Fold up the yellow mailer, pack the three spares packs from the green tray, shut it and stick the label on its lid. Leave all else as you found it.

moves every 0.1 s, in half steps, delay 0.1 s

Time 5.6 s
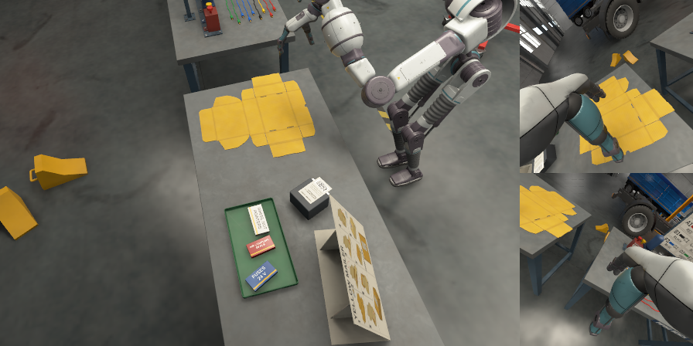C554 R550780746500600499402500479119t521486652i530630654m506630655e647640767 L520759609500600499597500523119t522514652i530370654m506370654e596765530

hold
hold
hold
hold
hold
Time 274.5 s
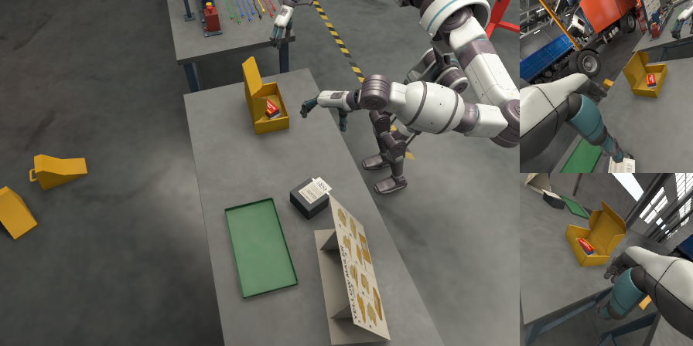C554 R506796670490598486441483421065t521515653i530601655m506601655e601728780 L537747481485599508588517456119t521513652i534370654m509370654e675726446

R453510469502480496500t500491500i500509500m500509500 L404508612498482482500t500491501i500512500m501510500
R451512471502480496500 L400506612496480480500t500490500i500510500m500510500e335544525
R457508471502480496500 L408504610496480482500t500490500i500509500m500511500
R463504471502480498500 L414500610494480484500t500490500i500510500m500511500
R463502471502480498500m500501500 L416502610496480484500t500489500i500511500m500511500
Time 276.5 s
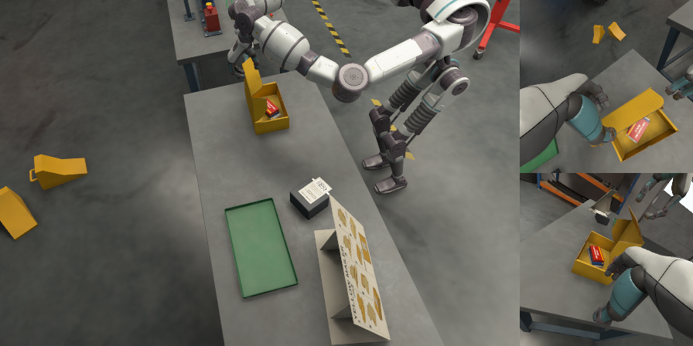C554 R463804641509599494507494400085t521505653i530610655m506611655e546754728 L465763577538592508591461515048t521476653i534408654m509408654e560734516

R476502482502488498500 L477522536
R492500492
L502498500500498502500
hold
hold
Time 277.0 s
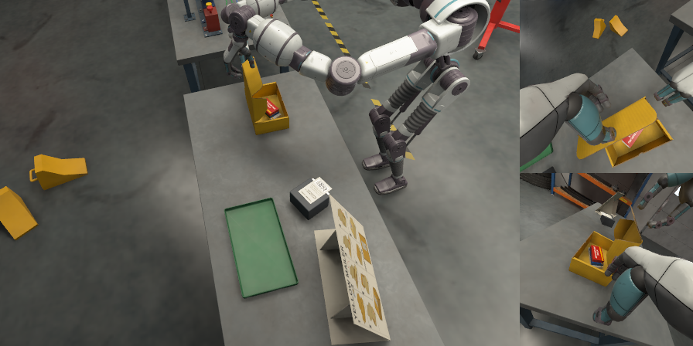C554 R460804638510599496513494401085t521505653i530610655m506611655e542754721 L462765581540591508589459519048t521476653i534408654m509408654e557734522

hold
hold
R498502500 L498500500
R500502502 L498500500
hold
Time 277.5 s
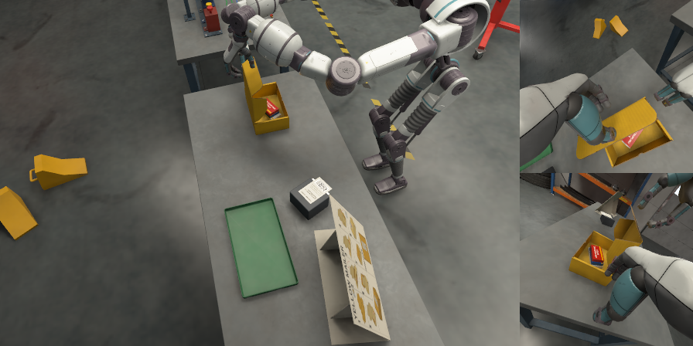C554 R459804638510599496512494401085t521505653i530610655m506611655e542754721 L462765581540591509589459519048t521476653i534408654m509408654e557734521

hold
hold
L496522502
L496544504
L508554506
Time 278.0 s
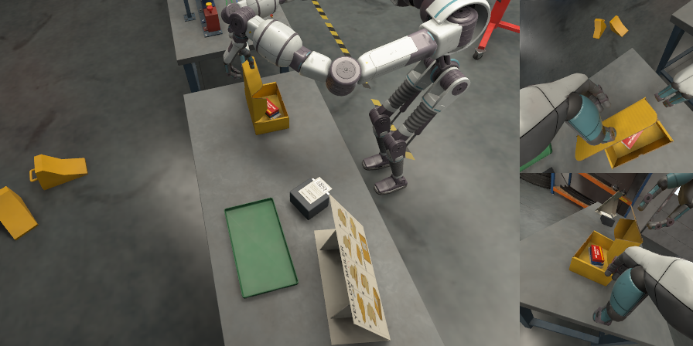C554 R460804639510599496512494401085t521505653i530610655m506611655e542754721 L461770582540591508589459519048t521476653i534408654m509408654e557736522

L520548506e512528480
L530544507500498506500
L538544507498500512500
L546540509493500528500
R494502494 L554534511491500542500t500499500
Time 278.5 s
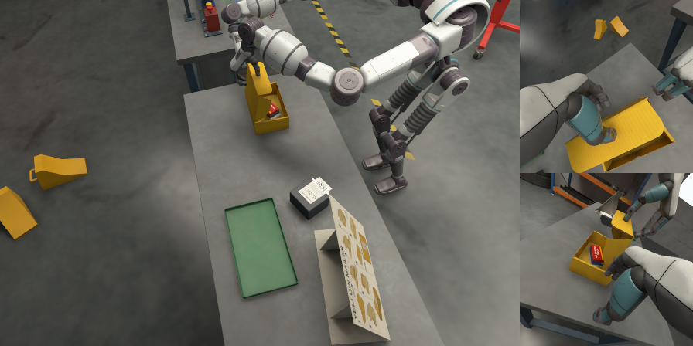C554 R460804639510599496512494401085t521505653i530610655m506611655e542754721 L467779584534594507592465519049t521478653i534408654m509408654e561743517

R465510465e475492449 L564536513489500552500t500498500
R433520435e454490397 L568540513489500558500
R420528412e447492363 L566546511487500560500t501496500
R428538407502498500500e453492353 L562554509487500558500
R462542399 L560558513487500558500t501496500
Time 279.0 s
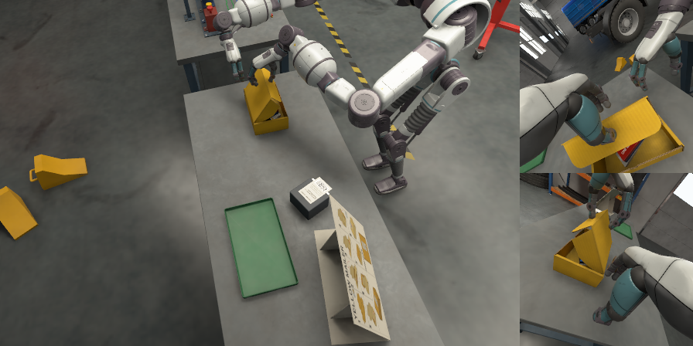C554 R447808626511599495513494401085t521505653i530610655m506611655e535753704 L481788586487599497597513521049t521477653i534408654m509408654e575755499

R498544394 L556554515489502556500
R522548392 L540534513493502538500
R528548395
R530544411e505522466
R533544429e506522484 Lt501500500
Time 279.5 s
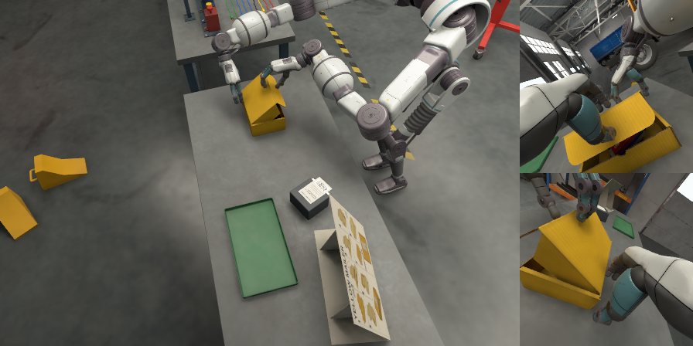C554 R448819600510599496513495401084t521505653i529609655m506611655e531756681 L489795588457590491588544519046t521475653i534408654m509408654e585767493

R535534443i501502500e506522494 Lt501500500
R537530449i501502500e508524494 Le498494498
R527520467t502502500i501500500
R512510484t502507501i500496500m500498500
Rt502513501i500492501m500496500
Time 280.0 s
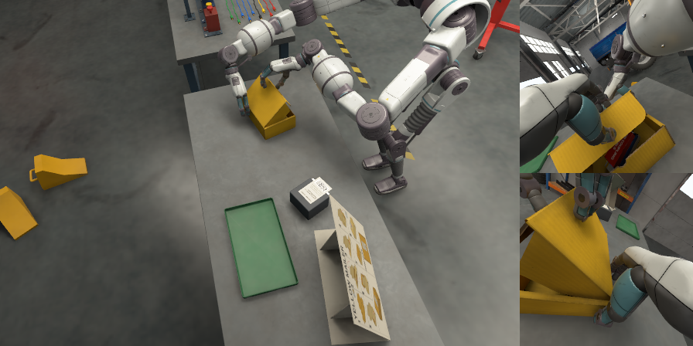C554 R454826588509599496513495401089t519502653i530612655m506611655e532761677 L489795588457590491588544519048t521477653i534408654m509408654e585766493

Rt503517501i500490501m500495500
Rt503514500i500493500m500497499
Rt502508500m500498499 L498502498
Rt502504500m500498500 Lt502498500
Rt502501500i501500500m500500501 L498502498500498502500
R504502494500496500500t502500500 L504514496496486510500
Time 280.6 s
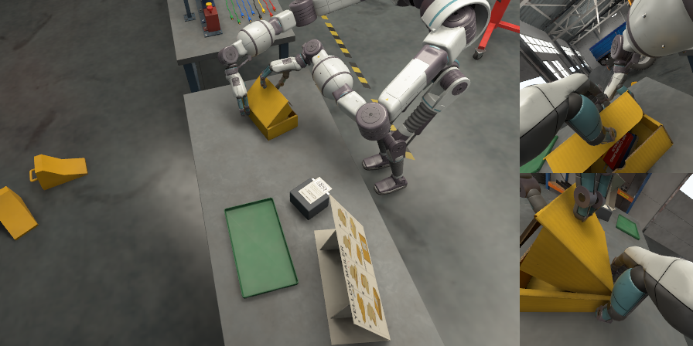C554 R454826588509599496513495401073t519511653i529604655m506605654e532761677 L489796588457590491588543519049t521477653i534408654m509408654e585766493

R508502484500490500500t502499500i501501500 L512528492492468520500t502497500
R512502478500486498500t502499500m500501500 L520540492489458528500e485554558
R512502476498484498500 L520540494487456530500e483552564
R512502476500484500500t501499500i501501500 L518542498485468530500t500498500e489542552
R512500476500484500500t501501500i501499500m500498500 L514542502483484528500e497532534
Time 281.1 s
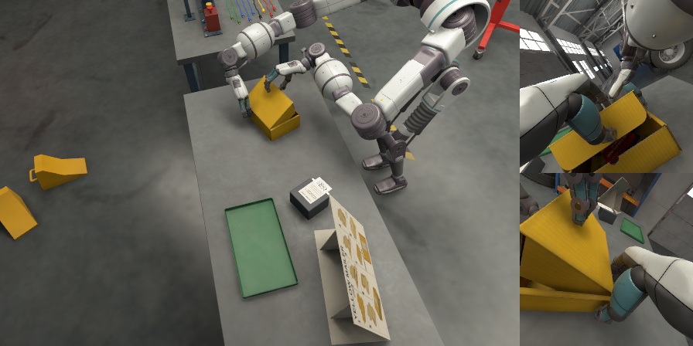C554 R456826584510599497521495402076t521509653i529605655m506606655e532761672 L493801586448582475573558536047t523476653i534408654m509408654e583775502

R512502476500484500500 L510532504494496510500e502518516
R512502476500484500500 L504520506508498486500e502508506
R512500476500484500500 L496508504519498466500e500502500
R512502476500484498500 L494508502525500454500t500499500e502500498
R512502476500484498500 L496512500529500451500t499497500i500501500e502502498
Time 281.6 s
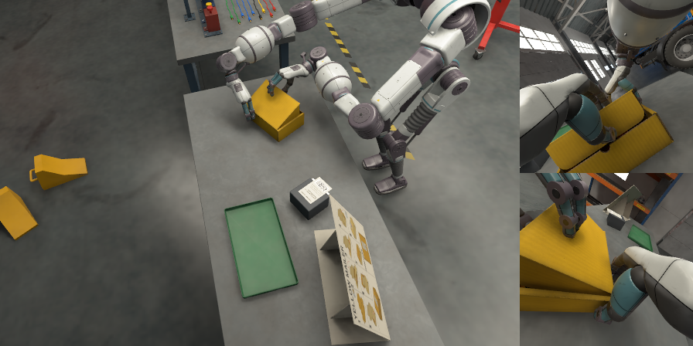C554 R458826578510599498533494406075t521508653i529604655m506604655e531759663 L495808587450582471571557542050t522477653i533407654m509408654e583780507

R512500476502484500500 L496514498529500449500e502502498
R510502482502488500500 L498520498527500455500t499496500e502506502
L498520500523500464500t499497500e502506502
L498522502517502474500
L498522500510502482500
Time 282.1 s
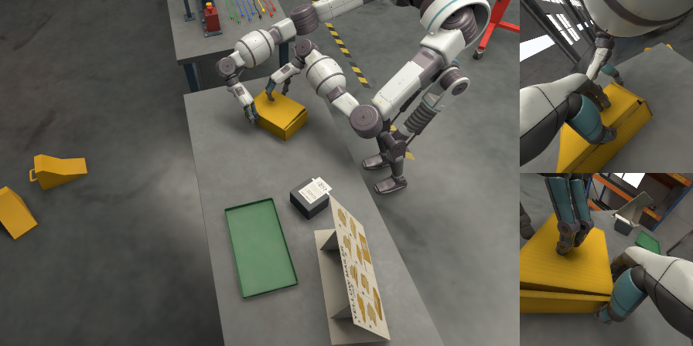C554 R461826574510599499543495410076t521508653i530604655m506604655e531757654 L496813588486599492585516550048t522476654i533407655m509407654e583781507

L500514500506500490500t500500499m501501500
Lt500501499
hold
Lt500501500
Lm500501501
L500492500
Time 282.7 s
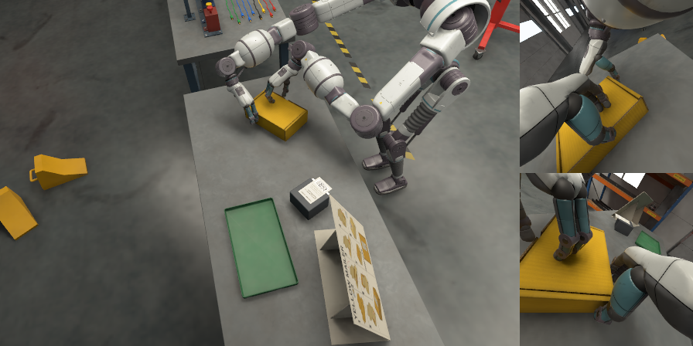C554 R461826574511599499543495410076t521508653i530604655m506604655e531757654 L496815588494600497586506550047t521475653i534408654m509407654e583781507

L502468500500502498500t500501500
R500500500 L528462499494516500500
L568478495486536502500e523476448
L598498494480548504500e539476429
L604502492478552506500e545476427
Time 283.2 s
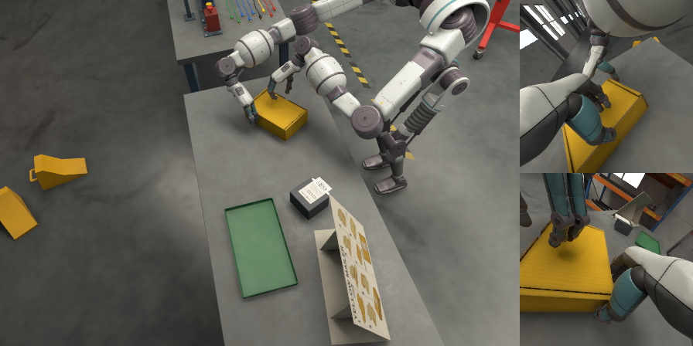C554 R460826574511599499543495410075t521509653i530604655m506604655e531757654 L505810588493599491593510535048t521476653i534408654m509408655e587777498

L604504494476554504500e547476431
L602506494476554504500e547474433
L594512492478552502500e549474437
Rt500497500i500506500m500506500 L580528486480548502500e555478439
L554546479484538502500e555488449
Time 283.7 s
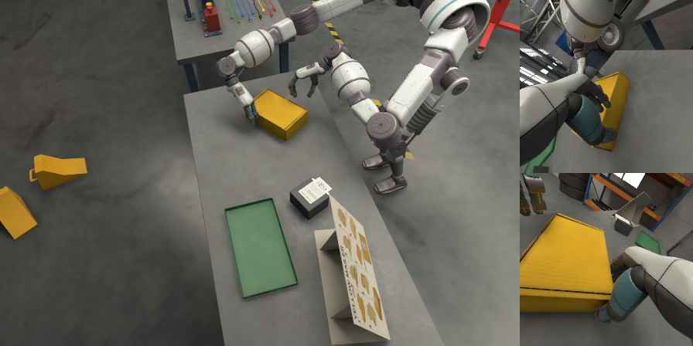C554 R461826574511599499543495410075t522509653i530604655m506604655e531758654 L527811586482596477598517492048t521476653i534408654m509408655e596772485

Rt500501500i500501500m500501500 L526566477490526500500e551498461
Rt500499500i500501500m500501500 L502570476496516500500e539506475
Rt500498500i500502500m500502500 L486560478e528506483
L487540474
L491516464502504500500
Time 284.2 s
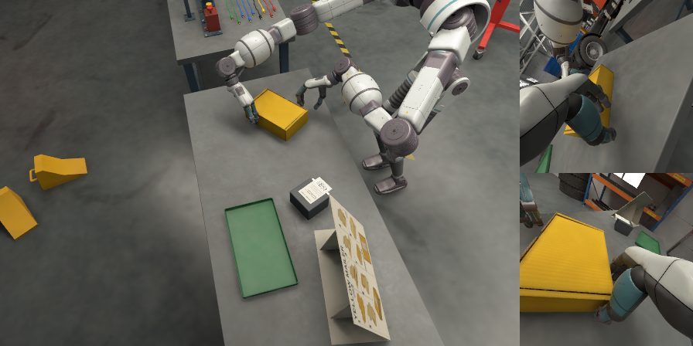C554 R461827574511599499543495410082t521507653i530610655m506609655e531758654 L533825580476593473594516470048t521477653i533408654m509408655e607772476

L499502456504508502500
L505500452504510504500
L505500452504508504500m499499499
L501502452504508504500e551468459
L499502452504510502500
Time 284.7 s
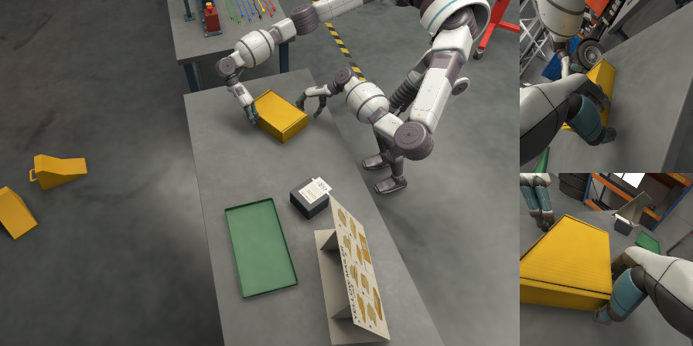C554 R461826574510599499543495410085t521506653i530611655m506611655e531757654 L533827570472593477592518465048t521477653i533408654m509409655e618767467

L497500450504510502500
L495500450506508502500
L493500450506508502500m500497501
Ri501500499 L493502452506508502500m500496501
L491500456504508502500
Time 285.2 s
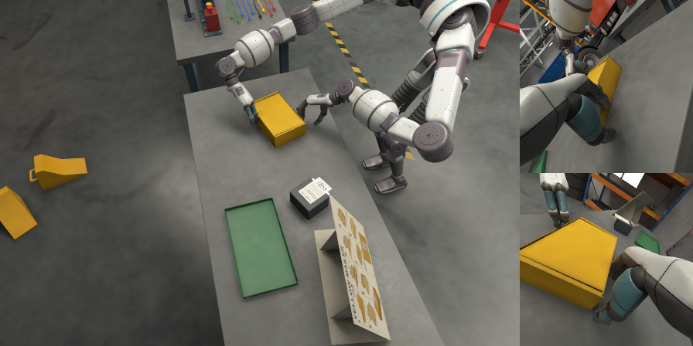C554 R460826574511599499543495410084t521506653i529610655m506611655e531757654 L532827558469593483588522457047t521477653i533408654m509410654e631760459

L491502460504508502500
Ri501502500 L489500466504508502500m500496501
Ri501503500 L489500466504506500500e520474486
Ri502504500 L489500468504506500500e516474488
L490500476m499495501
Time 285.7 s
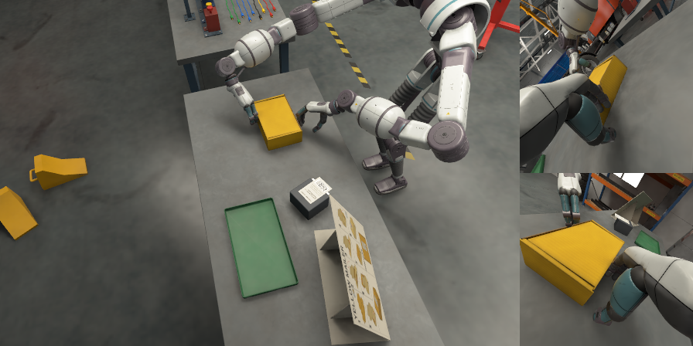C554 R460826574511599499543495410084t521505653i529609654m506611655e531757654 L530827549466593488584525452048t521477653i533408654m509409654e639754454

Ri502504500 L494502490
hold
L498500500m500495501
Ri502504500 Lm500497501
R494482498 L500480500t500496500i500504500m500502500
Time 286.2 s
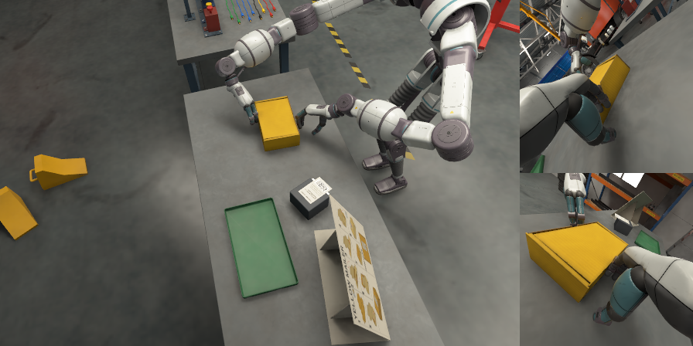C554 R460826574511599499543495410085t521505653i530610655m506611655e531757654 L529827546465593490583526451048t521477653i533408654m509409654e641751453

R482454500 L502452500t501495500i500502500
R482416504 L510438486502496500500t502484498i499507499m500508498
R492390514500500502500i499498500 L519444466504492502500t502473494i499513498m500513496
R510406524500508502500i498497500e486478592 L523462454506488502500t499503501i500500501m500499501
R529442529502518504500 L521476450506488502500i501495501m500495502
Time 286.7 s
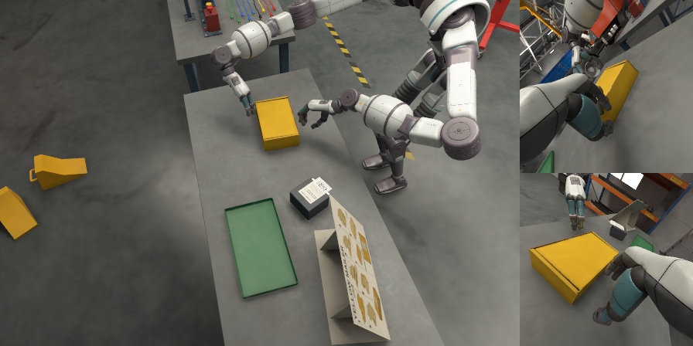C554 R458809575510600499543495410086t521505653i531612655m506611655e529751656 L532816541465593490585527454016t523456650i533419653m509419652e646746451

R545480529502522504500 L519488452506488502500
R549486527500524504500 L515490450506488502500
R551484529500526504500 L517492448506486502500
R563478535502532506500 L523490434506484504500e558468491
R577474542502538508500 L530486423508480504500
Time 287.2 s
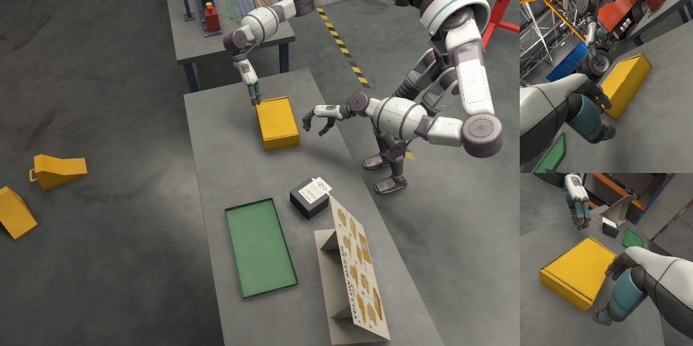C554 R469802582504600500523499403085t521505653i530611655m506611655e530753686 L536813528464593492589531466040t521472654i534412655m509412654e659741448

R573474539500534508500e530488619 L534480411510478504500
R546486523498520504500 L538480399510474504500
R514496506 L540480387512472506500
L540484381512470506500
L540480381514470506500
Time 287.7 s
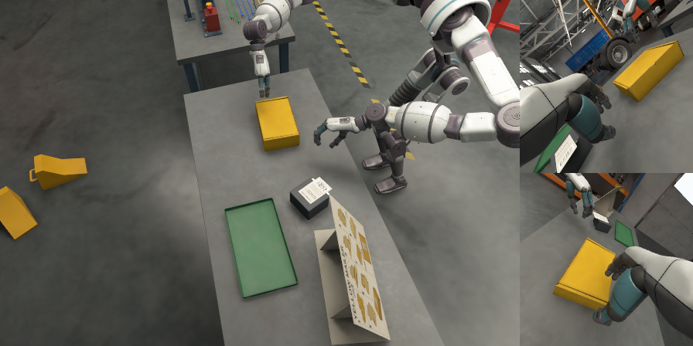C554 R481798588499600500504500400085t521505653i530611655m506611655e536752708 L546808503461592493592538489040t521472654i534412655m509412654e680729447

L542478383512470506500
L540480391510470508500
L530492411506470514500
L515510432500468520500
L499528462489464530500
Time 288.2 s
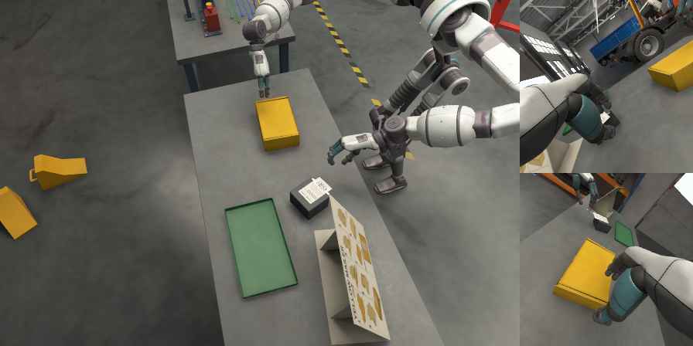C554 R481798588500600499504499400085t521505653i530611655m506611655e536752708 L555804476455589490587546517040t521472654i534412655m509412654e698717449

L486538484483462538500
L480542496481462540500
L480544496479462540500
L480544496479462540500e390596496
L484540498483466534500
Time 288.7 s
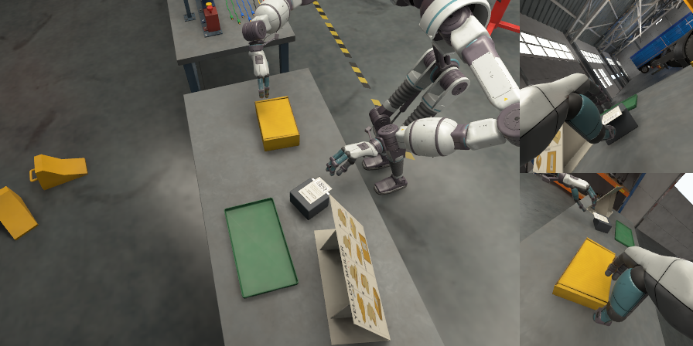C554 R481798588500600500504500400085t521505653i530611655m506611655e536752708 L551813470436565460556576534040t521472654i534412655m509412654e679734447

L488520500488480520500
hold
hold
hold
hold
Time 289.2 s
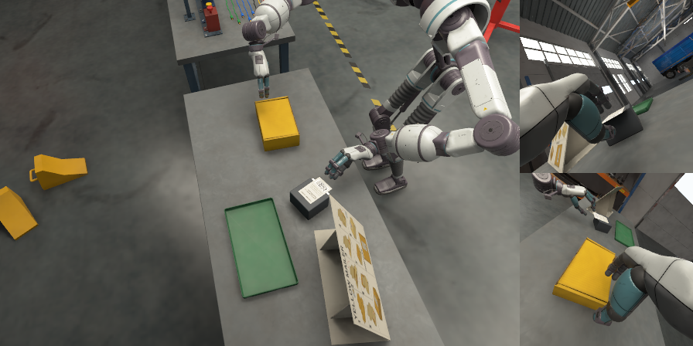C554 R481798588500600500504500400085t521505653i530611655m506611655e536752708 L549815469434557451546582534040t521472654i534412655m509412654e672741447

Rt500501500i500499500m500499500 L482510488500500500500
Rt500505500i500495500m500496500 L467514473500502500500
Rt500508500i500492500m500492500 L461514467
Rt500510500i500490500m500490500 L465508471
Rt500511500i500490500m500489500 L468504477
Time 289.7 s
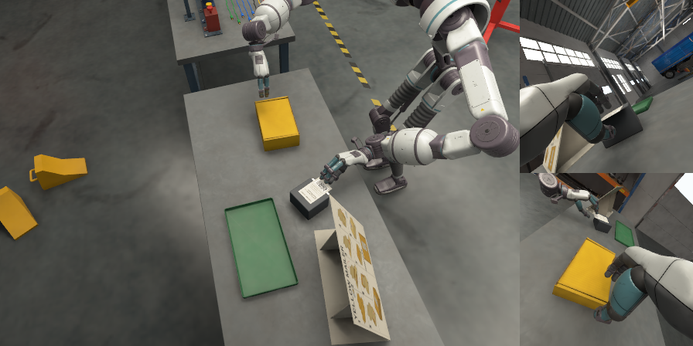C554 R481798588500600500504500400073t522511653i530604655m506605655e536752708 L543817465434557451546582534040t521472654i534412655m509412654e669742448

Rt500511500i500489500m500489500 L470500479
Rt500510500i500489500m500489500 L482500488
Rt500509500i500489500m500489500
Rt500509500i500489500m500490500
Rt500509500i500495500m500494500
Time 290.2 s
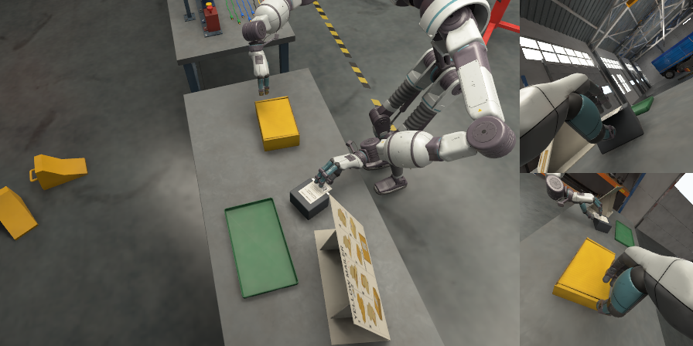C554 R481798588500600500504500400037t522528653i530585655m506586655e536752708 L538818461434557451546582534040t521472654i534412655m509412654e667743448

Rt500509500i500495500m500494500
Rt500503500i500496500
R502500500i500499500m500499500
Rt500505499i500496499m500497499 L502500500
R502498500t500501500i500499500m500499500
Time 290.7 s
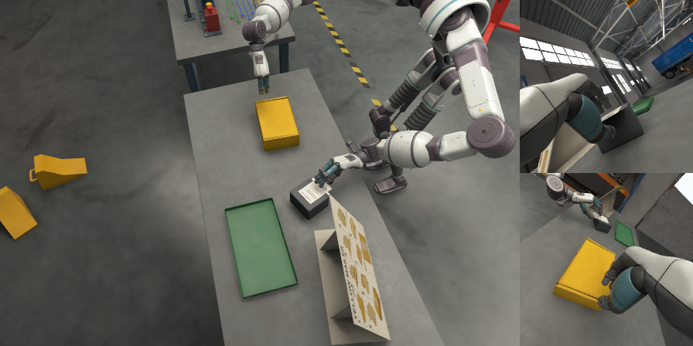C554 R481798588500600500504500400025t522535653i529580655m506580655e536752708 L538818461434557451546582534040t521472654i534412655m509412654e667743448

Rt500503499i500498499m500498499
Rt499500500i500501500m500501500
hold
Lt501494500i500503500m500503500
Lt501493500i500505500m500505500
Lt500493500i500505500m500505500
Lt500495500i500505500m500505500
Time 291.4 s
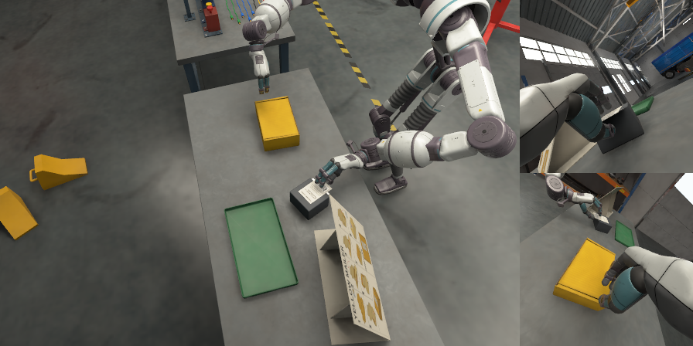C554 R481798588500600500504500400022t521537653i529579654m506580654e536752708 L539818461434557451546582534031t522467654i534415655m509416654e667743448

Lt500496500i500505500m500505500
Lt500495500i500505500m500505500
Lt500495500i500505500m500505500
Lt500495500i500505500m500505500
Lt500495500i500505500m500505500
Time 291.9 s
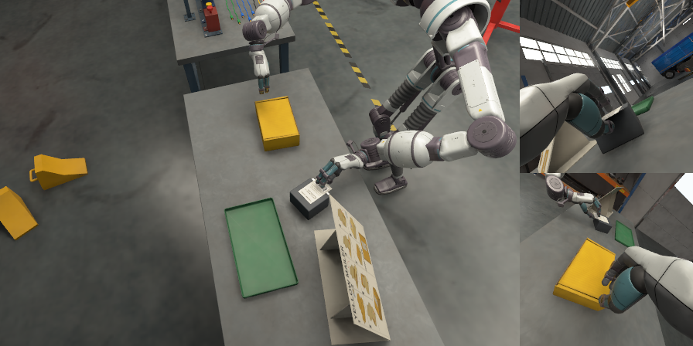C554 R481798588500600500504500400022t521537653i529579654m506580654e536752708 L539818461434557451546582534017t522460654i534422655m509423655e667743448

Lt500495500i500505500m500505500
Lt500495500i500505500m500505500
Lt500495500i500506500m500505500
Lt500499500i500506500m500500499
Lt500496498i499502499m500503498
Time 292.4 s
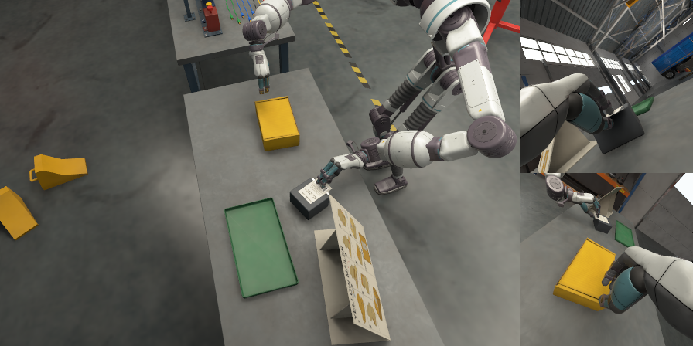C554 R481798588500600500504500400022t521537653i529579654m506580654e536752708 L539817461434557451546582534005t522454654i534429655m509429655e667743448

Lt500491497i499503498m500504498
Lt501487496i498505497m500506498
hold
Lt501493497i499507497m499507497
hold
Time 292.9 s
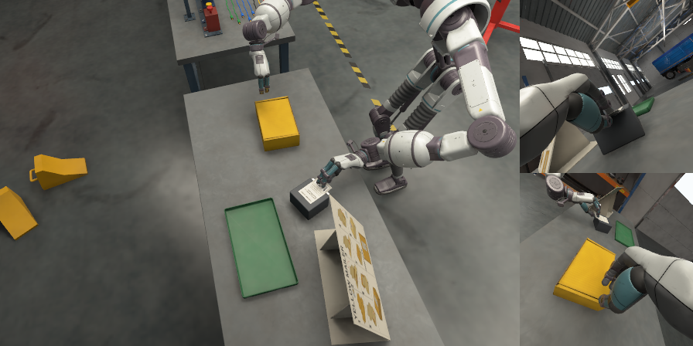C554 R481798588500600500504500400022t521537653i529579654m506580654e536752708 L539817461434557451546582534000t522449652i533429655m509429655e667743448

Lt501494498
L500504500
hold
hold
L498492498
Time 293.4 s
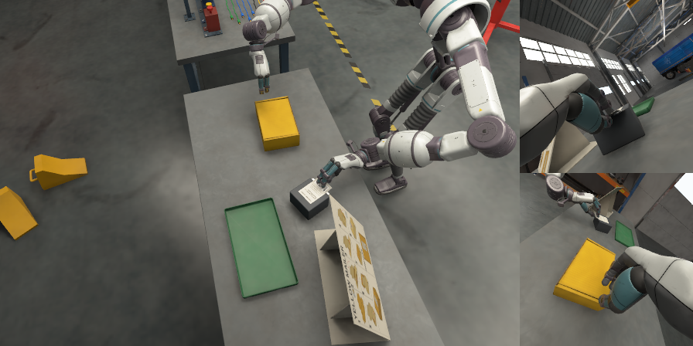C554 R481798588500600500504500400022t521537653i529579654m506580654e536752708 L538817461434557451546582534000t522449652i534430654m509430654e667743448

L496478496
L494464496
L494456496i499504499m500504498
R500500500 L496450496
L496446496
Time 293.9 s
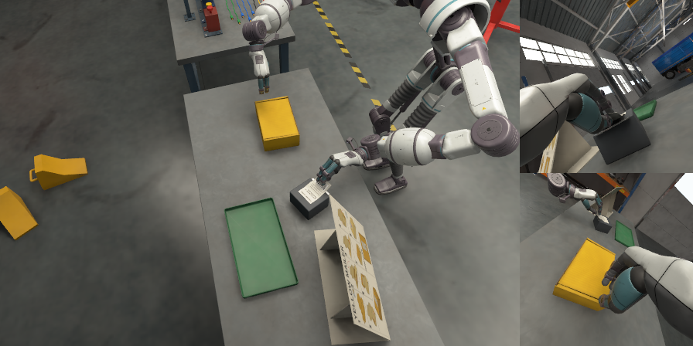C554 R481798588500600500504500400022t521537653i529579654m506580654e536752708 L537811460434557451546582534000t522449652i534433653m508432653e669740447

L494436496t501495498i499503499m500503499
L494434502t500497499i499502499m500502499
L490442520500504502500
L481458546500508502500e490490498
L469476571500510502500
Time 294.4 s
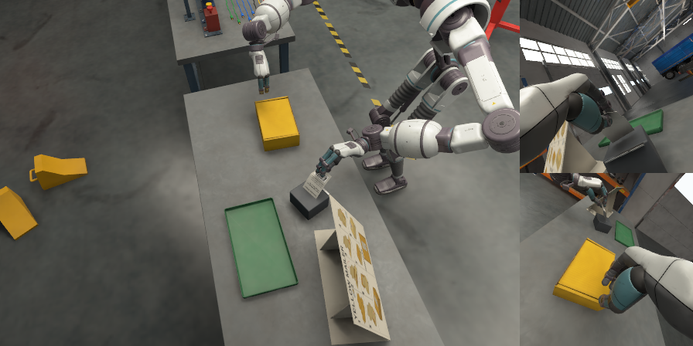C554 R481798588500600500504500400022t521537653i529579654m506580654e536752708 L536796461434557452546582534000t522449652i533432654m509433653e674735447

L460490593500512502500
L458504603498514502500
L458504605498514502500
L458502603498514504500e434536509
L458500603500516504500e432534513
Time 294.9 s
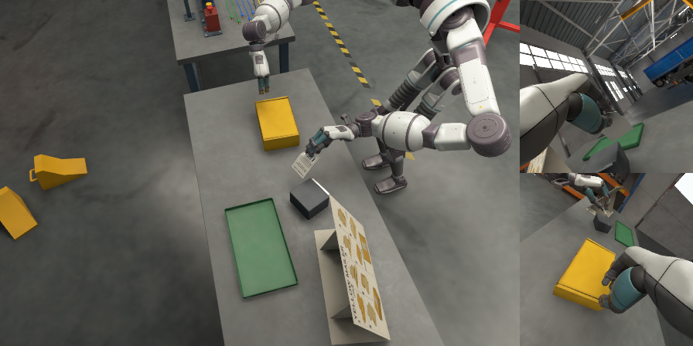C554 R481798588500600500504500400022t521537653i529579654m506580654e536752708 L525793487428556459548583527000t522449652i533432654m509433653e658743448

L458502603500516502500e434534515
L458502603500514502500e430538519
L458502603500514502500e428536523
L458502603500516502500e427536527
L458502603498516504500e427534529
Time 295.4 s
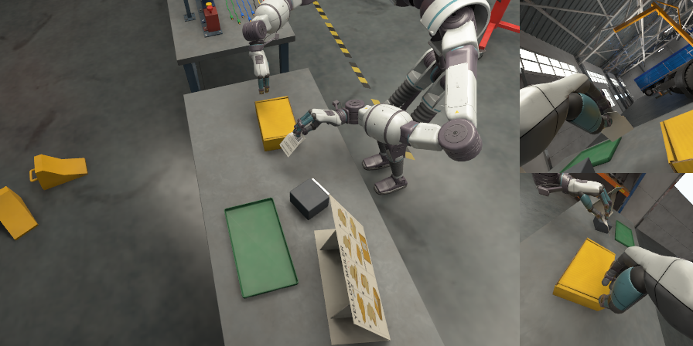C554 R481798588500600500504500400022t521537653i529579654m506580654e536752708 L516793511422554468550584521000t522449652i533432654m509433653e644750452

L460504603498514504500e427536533
L458502603500514502500e427534537
L458500603500516502500e427532539
L458502603500516502500e427530541
L458502603500514504500e429530543
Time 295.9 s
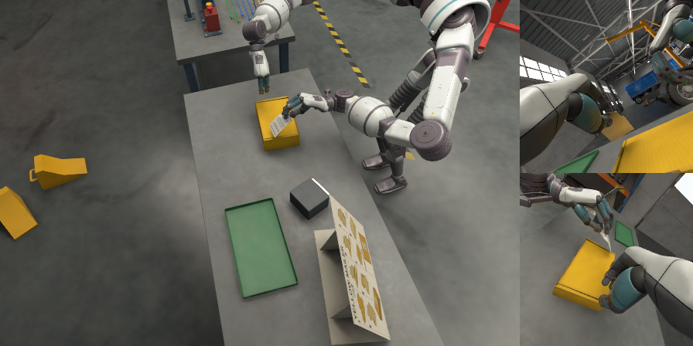C554 R481798588500600500504500400022t521537653i529579654m506580654e536752708 L504794540417552478550586513000t522449652i533432654m509433653e621761463

L458498603500514504500e429524549
L462502595498514502500e435522547
L475500562
L492502524500504500500t500495499i500503499m500503499
Lt501494498i499504499
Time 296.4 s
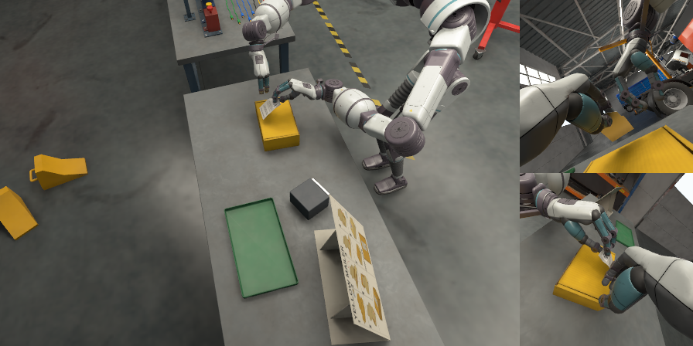C554 R481798588500600500504500400022t521537653i529579654m506580654e536752708 L495794562415550486549587508000t522449652i533432654m509433653e608766472

Lt500497499i500502499m500502499
Li499503499
hold
L502512500t500496499
L508532500
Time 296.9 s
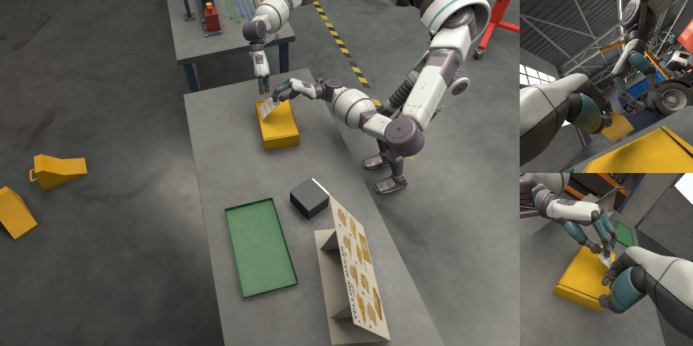C554 R481798588500600500504500400022t521537653i529579654m506580654e536752708 L495794562414550486549587508000t522450652i533432654m509433653e609766472

L514546498e508518506
L516542500e506516504
L518536500e506514504
L518532504
R504496478 L518528502
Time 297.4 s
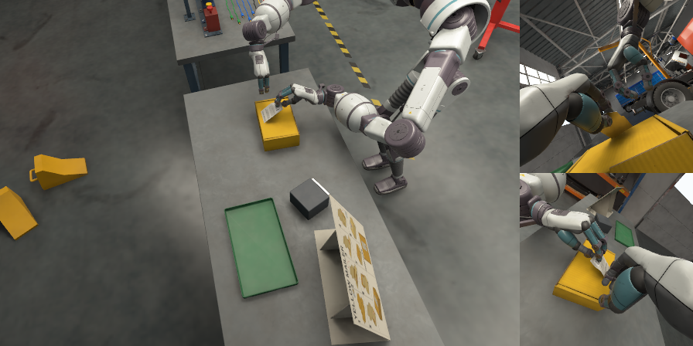C554 R481798588500600500504500400022t521537653i529579654m506580654e536752708 L498803562414550487549587508000t521449652i533432654m509433653e610770473

R513494438500502500500 L520530504
R520498406 L518532502
R522502398502504500500e479496428 L512526500
R518514408e485500434 L508520498
R515528424e491510440
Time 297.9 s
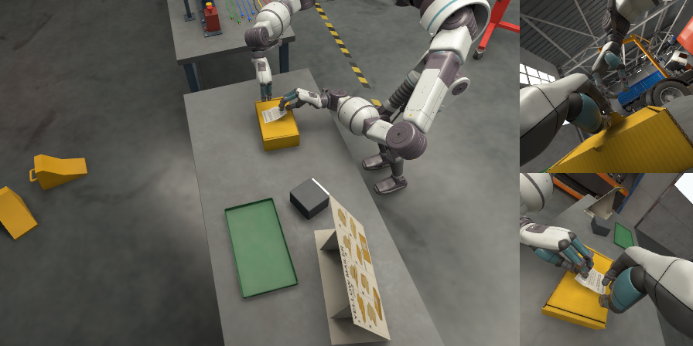C554 R484798573500600500503500400022t521537653i529579654m506580654e532752696 L503810563414550486549587508000t521449652i533432654m509433653e613774474

R511548448e499524458
R504560476e504530480
R500560494e508530496
R500550500e508524500
R500536500e508516500
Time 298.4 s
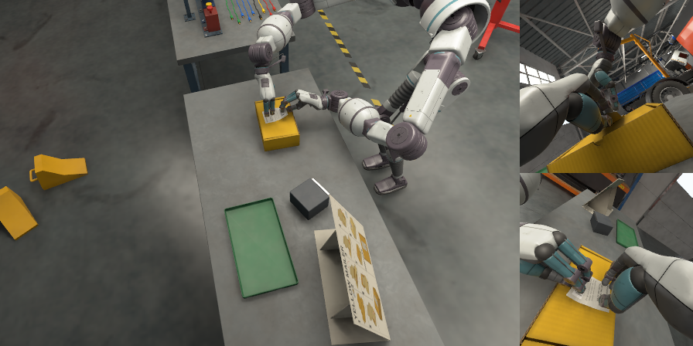C554 R486809561500600501502501400022t521537653i529579654m506580654e532757687 L503811563414550487549587508000t521449652i533432654m509433653e613774474

R500528500
R500518500
hold
hold
Rt501499501 Lt500497499i500502500
